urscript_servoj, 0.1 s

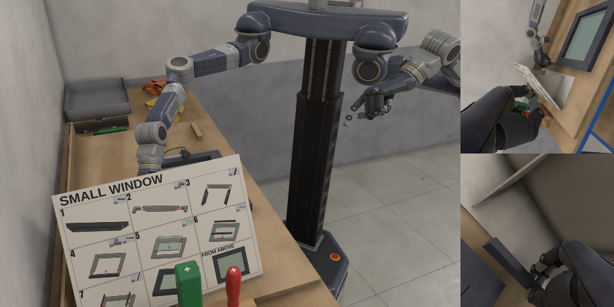R joints 19 83 -102 37 109 -37 -52, 743 -157 78, 28 -20 -94, 58 82 0, 7, tips 15 35 124, 24 57 126, 7 57 126, -9 40 60, -21 39 54. L joints 95 87 -56 115 114 -72 -45, 401 303 330, 42 8 -90, -47 87 -14, 0, tips 33 -78 95, 29 -110 121, 6 -40 64, -10 -38 58, -22 -37 54. Torso joints 622. Base. Camera 1279 431 749, -73 -45 -51, -52 85 -1
servoj([0.3328, 1.4410, -1.7743, 0.6371, 1.9014, -0.6459, -0.9103]) # right
rq_move(237) # right
set_thumb([0.015, 0.035, 0.124]) # right
set_index([0.024, 0.057, 0.126]) # right
set_middle([0.007, 0.057, 0.126]) # right
set_ring([-0.009, 0.040, 0.060]) # right
set_little([-0.021, 0.039, 0.054]) # right
servoj([1.6609, 1.5153, -0.9855, 2.0022, 1.9913, -1.2630, -0.7813]) # left
rq_move(255) # left
set_thumb([0.033, -0.078, 0.095]) # left
set_index([0.029, -0.110, 0.121]) # left
set_middle([0.006, -0.040, 0.064]) # left
set_ring([-0.010, -0.038, 0.058]) # left
set_little([-0.022, -0.037, 0.054]) # left
set_torso([0.622])
set_base([0.000, 0.000, 0.0000])

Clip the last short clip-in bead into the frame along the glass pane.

servoj([0.5085, 1.5138, -1.8237, 0.9349, 1.8353, -0.6146, -0.7710]) # right
rq_move(255) # right
set_thumb([0.017, 0.053, 0.118]) # right
set_index([0.022, 0.048, 0.122]) # right
set_middle([0.006, 0.048, 0.122]) # right
set_ring([-0.010, 0.040, 0.059]) # right
set_little([-0.021, 0.039, 0.053]) # right
servoj([1.6631, 1.5066, -0.9921, 2.0087, 1.9828, -1.2604, -0.7832]) # left
set_torso([0.626])
set_base([0.000, 0.000, 0.0002])
